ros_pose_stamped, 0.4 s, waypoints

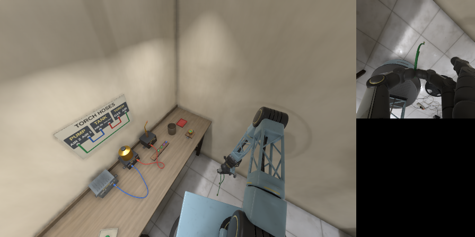R 551 -81 645, -1 1 -100, 26 -97 -1, 0, tips 0 -12 159, 30 95 176, 0 8 161, -30 94 176. Base. Head 15 45. Camera 19 225 1814, 68 19 -71, 27 -96 0
pose: {position: {x: 0.5512, y: -0.0814, z: 0.6453}, orientation: {x: -0.991, y: -0.130, z: 0.002, w: 0.003}}
gripper: {position: 0.0000}
thumb: {thumb_x: 0.0000, thumb_y: -0.0124, thumb_z: 0.1589}
index: {index_x: 0.0303, index_y: 0.0950, index_z: 0.1758}
middle: {middle_x: 0.0000, middle_y: 0.0081, middle_z: 0.1611}
ring: {ring_x: -0.0303, ring_y: 0.0941, ring_z: 0.1760}
base: {forward: 0.0000, left: 0.0000, turn_left: 0.000}
head: {pan: 0.268, tilt: 0.784}

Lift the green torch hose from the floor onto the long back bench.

pose: {position: {x: 0.5535, y: -0.0818, z: 0.6471}, orientation: {x: -0.991, y: -0.130, z: 0.002, w: 0.003}}
thumb: {thumb_x: 0.0000, thumb_y: 0.0003, thumb_z: 0.1507}
index: {index_x: 0.0303, index_y: 0.0940, index_z: 0.1759}
middle: {middle_x: 0.0000, middle_y: -0.0119, middle_z: 0.1480}
ring: {ring_x: -0.0303, ring_y: 0.0942, ring_z: 0.1759}
base: {forward: 0.0000, left: 0.0000, turn_left: -0.001}
